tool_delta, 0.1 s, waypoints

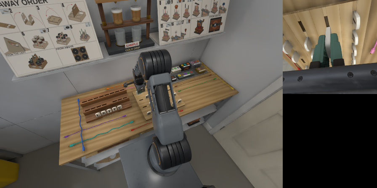R -16 675 560, 0 100 1, -40 0 92, 7. Base. Camera 804, 0 79 62, 100 0 0

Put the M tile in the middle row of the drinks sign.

R576505490500501499493 B500500500
